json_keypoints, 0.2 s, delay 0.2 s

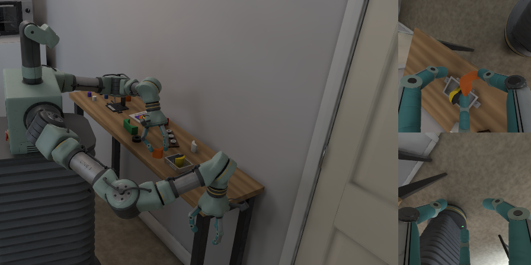R 475 -574 93, 0 4 -100, -86 -50 -2, 70, tips 0 -43 147, 38 22 147, -37 22 147. L 481 -73 110, 10 -43 -90, -94 25 -22, 57, tips 0 34 147, 35 -21 146, -29 -18 146. Base. Camera -59 -1489 971, 40 80 -46, 91 -39 11
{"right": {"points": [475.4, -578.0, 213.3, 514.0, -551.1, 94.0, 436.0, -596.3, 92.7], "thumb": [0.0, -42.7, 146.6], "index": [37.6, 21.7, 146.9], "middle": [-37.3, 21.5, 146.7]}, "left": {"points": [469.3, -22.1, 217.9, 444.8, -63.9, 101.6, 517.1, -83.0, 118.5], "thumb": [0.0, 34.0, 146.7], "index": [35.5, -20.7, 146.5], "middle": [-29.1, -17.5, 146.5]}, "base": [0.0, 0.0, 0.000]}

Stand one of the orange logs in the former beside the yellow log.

{"right": {"points": [475.6, -577.9, 213.1, 514.3, -550.9, 93.8, 436.1, -596.3, 92.4], "thumb": [0.0, -42.9, 146.7], "index": [36.8, 21.5, 146.9], "middle": [-37.7, 21.6, 146.8]}, "left": {"points": [561.0, -30.7, 215.3, 544.4, -75.9, 101.2, 603.5, -88.2, 114.1], "thumb": [0.0, 28.6, 145.3], "index": [35.9, -21.2, 147.0], "middle": [-24.2, -10.7, 144.4]}, "base": [-0.1, 0.1, 0.000]}
